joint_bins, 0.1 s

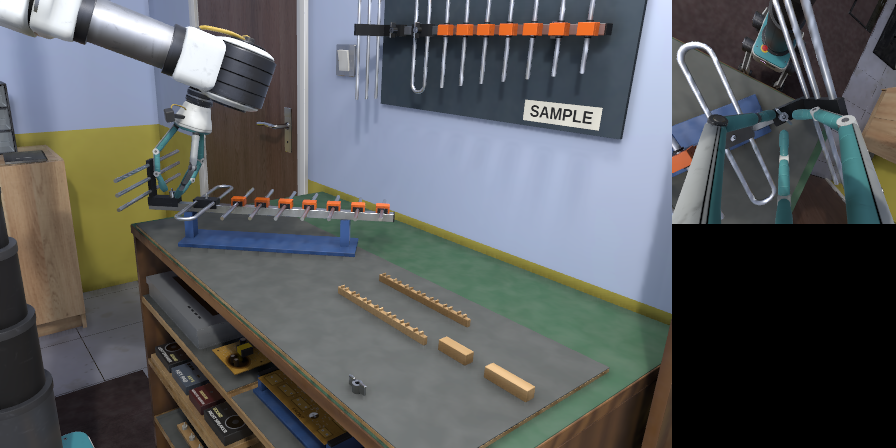R joints 68 23 -84 111 87 -88 1, 399 62 124, -28 13 -95, 9 99 11, 30, tips 0 -21 200, 19 11 199, -18 11 199. Torso joints 486. Base. Camera -57 -1120 453, 58 75 -32, 79 -61 2

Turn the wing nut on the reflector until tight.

128 129 128 130 127 129 134 43 128 129 128 127 128 128 129 128 128 128 128 128 128
